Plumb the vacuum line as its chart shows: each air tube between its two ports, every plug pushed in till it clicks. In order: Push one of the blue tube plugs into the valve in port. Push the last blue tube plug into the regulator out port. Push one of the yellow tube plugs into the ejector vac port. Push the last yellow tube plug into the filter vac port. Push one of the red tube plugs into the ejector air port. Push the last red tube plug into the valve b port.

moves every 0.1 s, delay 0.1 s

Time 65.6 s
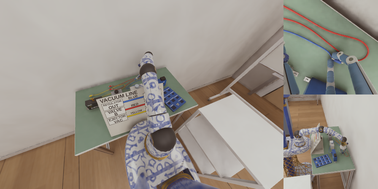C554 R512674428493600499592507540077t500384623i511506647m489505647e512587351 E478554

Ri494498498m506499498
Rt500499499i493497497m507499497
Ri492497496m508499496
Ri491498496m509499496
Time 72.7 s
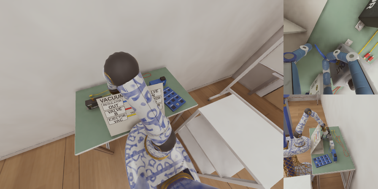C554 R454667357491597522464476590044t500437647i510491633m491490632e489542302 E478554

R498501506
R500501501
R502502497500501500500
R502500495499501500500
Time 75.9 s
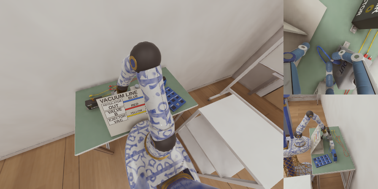C554 R455668355472595513469478592058t500423644i516504637m483505637e506540313 E478554

Rt500485494i496502503m505502503
Rt500490496i492499502m508499502
Rt500492497i495500503m505499503
Rt500493496m502500503
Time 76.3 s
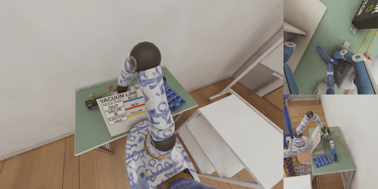C554 R455668355472595513469478592072t500404637i516508641m484508641e505540313 E478554

Rt500492496i501501504m499501504
Rt500492495i502501503
Rt500494496m499501502
R500498500t500493495i501501501
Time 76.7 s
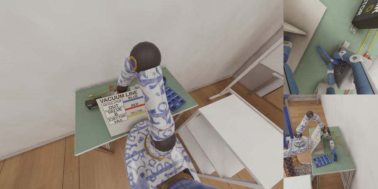C554 R455668355472595513469478592078t500394632i516509645m484509646e505540313 E478554

R501487499499500499500t500494495
R502474498498499498500t500494495
R501459497496496496500t500495495
R498450500494491493500t500496496
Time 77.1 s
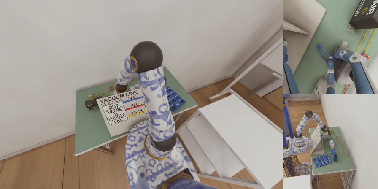C554 R455662355473596511468480593085t500387626i517509646m484509647e507538308 E478554

R487451509494480490500
R477462518495470488500
R470480524496463488500
R469496527498460490500
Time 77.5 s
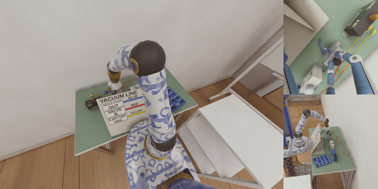C554 R451643358483599498442492581087t500383622i517510646m484509647e505537306 E478554

R468508529500458492500
R468517529502458494500
R468524529503458495500
R468528529504460495500
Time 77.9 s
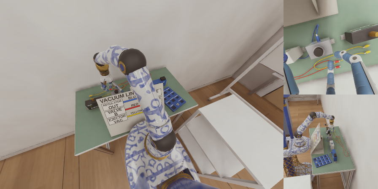C554 R438645369499600492406502534087t500383622i517510646m484509647e493551321 E478554

R468533529505461496500
R470535527505465498500
R476531521504472500500
R483524515503481501500
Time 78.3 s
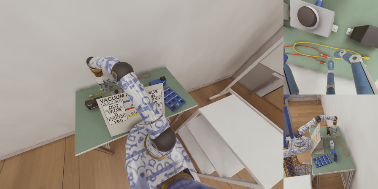C554 R425659382508600499403507475087t500383622i517510646m484509647e479575331 E478554

R490513508503490501500
hold
hold
hold
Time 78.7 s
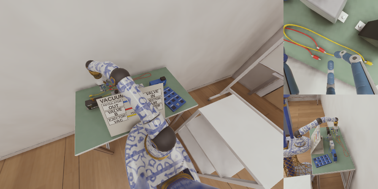C554 R421664385507600503407507463087t500383622i517510646m484509647e477579332 E478554

R500500500500500500500
B500505500
B500515500
B500526500
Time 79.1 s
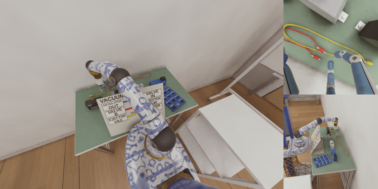C554 R421664385507600503407507463087t500383622i517510646m484509647e476579332 E478554

B501535500
B501541499
B501544499
B500545500
